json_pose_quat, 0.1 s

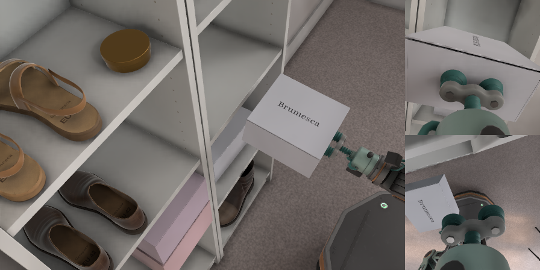R 505 -156 570, 0 0 -100, 0 -100 0, 40. L 357 26 303, 99 -1 15, -1 -100 0, 0. Camera 256 593 1062, 39 -46 -80, -83 -55 -8
{"right": {"position": [0.505, -0.156, 0.570], "rotation": [0.000, -1.000, 0.000, 0.000], "gripper": 0.040}, "left": {"position": [0.357, 0.026, 0.303], "rotation": [0.005, 0.651, -0.002, 0.759], "gripper": 0.000}}

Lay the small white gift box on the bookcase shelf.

{"right": {"position": [0.506, -0.156, 0.570]}, "left": {"position": [0.374, 0.022, 0.337], "rotation": [0.001, 0.614, 0.001, 0.789]}}
